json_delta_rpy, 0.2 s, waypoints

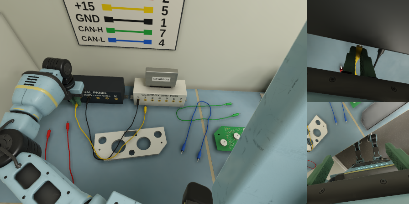R 364 29 438, 0 0 -100, 0 -100 0, 110. L 425 688 51, 1 0 -100, 34 -94 0, 11. Base. Camera 118 225 662, 58 18 -79, 36 -93 5

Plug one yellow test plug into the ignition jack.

{"right": {"position": {"x": 0.2, "y": -0.1, "z": 0.0}}, "left": {"position": {"x": 6.9, "y": 1.7, "z": 0.1}, "rotation": {"roll": -0.4, "pitch": 0.0, "yaw": -0.2}, "grip": 0.00}, "base": {"forward": 0.1, "left": 0.1, "turn_left": 0.0}}
